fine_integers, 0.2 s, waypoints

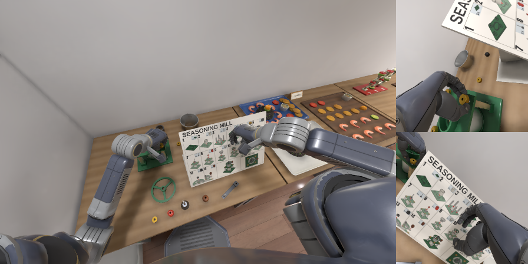R 363 -221 232, 0 -1 -100, 97 25 0, 32, tips 15 23 124, 24 70 125, 6 70 125, -10 40 66, -21 39 60. L 479 108 142, 19 11 -98, -80 60 -9, 17, tips 14 -30 124, 23 -62 125, 6 -63 125, -10 -43 56, -22 -42 51. Base. Camera 106 -13 691, 61 -10 -79, -17 -99 0
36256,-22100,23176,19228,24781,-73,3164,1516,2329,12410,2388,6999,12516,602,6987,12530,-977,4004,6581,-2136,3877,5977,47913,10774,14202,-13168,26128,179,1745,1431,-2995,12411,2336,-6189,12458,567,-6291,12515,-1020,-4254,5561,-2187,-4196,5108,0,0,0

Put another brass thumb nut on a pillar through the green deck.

36318,-22130,23086,19047,24924,46,3130,1529,2327,12412,2276,6927,12519,599,6993,12527,-981,3996,6580,-2115,3880,5983,48128,11000,13861,-13193,26228,180,246,1684,-4358,12008,2261,-5529,12289,565,-5745,12262,-1044,-4242,5561,-2112,-4074,5235,9,2,-2
